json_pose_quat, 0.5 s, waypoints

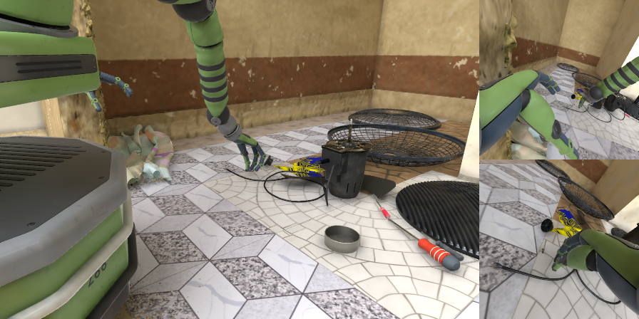R 744 -391 36, 6 0 -100, 62 -79 4, 8, tips 21 54 144, 23 71 144, 6 82 144. L 569 -5 306, -1 -77 -64, -95 22 -24, 118, tips 15 27 141, 23 -110 144, 6 -110 144. Camera -341 -573 452, 93 17 -33, 18 -98 0
{"right": {"position": [0.744, -0.391, 0.036], "rotation": [0.010, 0.945, 0.326, 0.030], "gripper": 0.008, "thumb": [0.021, 0.054, 0.144], "index": [0.023, 0.071, 0.144], "middle": [0.006, 0.082, 0.144]}, "left": {"position": [0.569, -0.005, 0.306], "rotation": [0.252, 0.525, -0.738, 0.341], "gripper": 0.118, "thumb": [0.015, 0.027, 0.141], "index": [0.023, -0.110, 0.144], "middle": [0.006, -0.110, 0.144]}}

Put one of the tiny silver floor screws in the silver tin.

{"right": {"position": [0.560, -0.442, 0.049], "rotation": [0.055, 0.948, 0.313, 0.028], "gripper": 0.006, "thumb": [0.021, 0.055, 0.144], "index": [0.023, 0.070, 0.143]}, "left": {"rotation": [0.251, 0.525, -0.739, 0.340]}}
